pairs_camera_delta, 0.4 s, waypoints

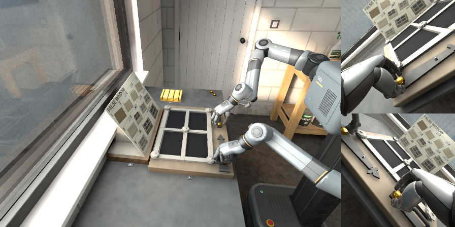R 285 56 1127, 1 82 57, -99 10 -12, 25, tips 18 26 123, 25 67 124, 6 68 124, -13 42 57. L 247 216 895, 0 82 57, 99 7 -9, 26, tips 18 -26 123, 25 -68 124, 6 -68 125, -14 -43 56. Base. Camera 718, -1 -82 -57

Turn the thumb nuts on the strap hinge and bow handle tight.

R: position x=+0 y=+0 z=+0 rotation rx=-1.0 ry=-28.9 rz=-19.6 grip=+2 thumb thumb_x=-1 thumb_y=-1 thumb_z=+0 index index_x=+0 index_y=+1 index_z=+0 middle middle_x=+0 middle_y=+1 middle_z=+0 ring ring_x=+0 ring_y=-2 ring_z=+8 | L: position x=-1 y=-1 z=+1 rotation rx=-0.7 ry=-29.0 rz=-19.9 grip=+1 thumb thumb_x=-1 thumb_y=+1 thumb_z=+0 index index_x=+0 index_y=+0 index_z=+0 middle middle_x=+0 middle_y=-1 middle_z=+0 ring ring_x=+0 ring_y=+2 ring_z=+8 | base forward=+0 left=+0 turn_left=+0.0
